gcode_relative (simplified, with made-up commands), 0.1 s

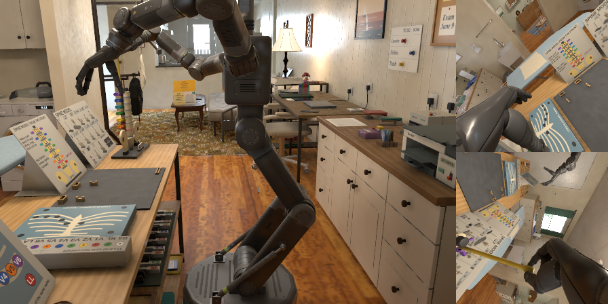R 575 -390 1266, 87 6 -50, -4 100 5, 2, tips 16 34 123, 16 57 125, 7 45 63, -10 43 56, -22 42 51. L 418 346 1169, 0 4 -100, -100 0 0, 96, tips 15 12 123, 21 -106 124, 4 -106 125, -13 -107 122, -28 -104 102. Base. Camera 15 1517 1297, 1 -96 -27, -100 -1 -2

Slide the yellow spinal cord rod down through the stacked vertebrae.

T1 G91 G1 X-0.1 Y0.1 Z-4.9 A0.0 B0.0 C0.0 S0.0
